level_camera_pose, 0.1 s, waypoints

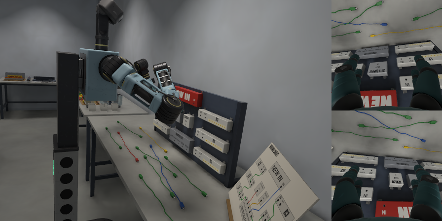R 56 272 1229, 33 92 23, -56 0 83, 112, tips 19 -66 131, 19 66 131, -19 66 131, -19 -66 131. L -58 271 1470, 38 92 11, -29 0 96, 112, tips 19 66 131, 19 -66 131, -19 -66 131, -19 66 131. Base. Camera 589, 2 22 97, 100 -9 0
R514568557533592523444500583112t500500500i500500500m500500500r500500500 L485568617538592511471500596112t500500500i500500500m500500500r500500500 B500500500

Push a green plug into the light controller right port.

R513568557533591523444500583112 L485568618539592511471500596112 B510494501
